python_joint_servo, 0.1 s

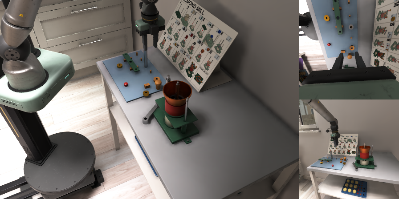R joints -35 28 -2 97 1 56 76, 480 292 186, 0 0 -100, 68 73 0, 36. Torso joints 491. Camera 821 -591 806, -26 66 -71, 93 36 -1
arm.servo_j([-0.611, 0.483, -0.032, 1.686, 0.013, 0.974, 1.327])
arm.gripper.move(0.036)
torso.move(0.491)

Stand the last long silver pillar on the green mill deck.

arm.servo_j([-0.694, 0.503, -0.019, 1.705, 0.009, 0.936, 1.424])
